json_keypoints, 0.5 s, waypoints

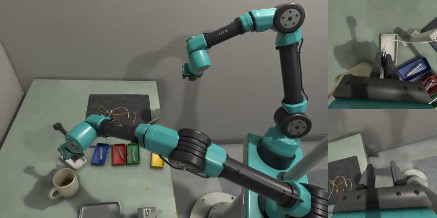R 555 -302 237, 20 -54 -82, -94 -34 -1, 40. L 917 253 96, 46 -7 -89, -45 -88 -17, 11. Camera 496 637 896, 12 -70 -71, -95 -28 12
{"right": {"points": [530.7, -237.8, 335.7, 582.7, -292.4, 237.7, 526.4, -312.5, 237.2]}, "left": {"points": [862.1, 260.6, 202.2, 910.3, 239.2, 93.3, 924.1, 266.2, 98.5]}}

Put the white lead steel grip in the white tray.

{"right": {"points": [530.8, -238.2, 335.7, 582.7, -292.7, 237.6, 526.4, -312.8, 237.2]}, "left": {"points": [875.8, 241.6, 162.7, 928.4, 224.3, 55.8, 937.3, 241.9, 59.2]}}
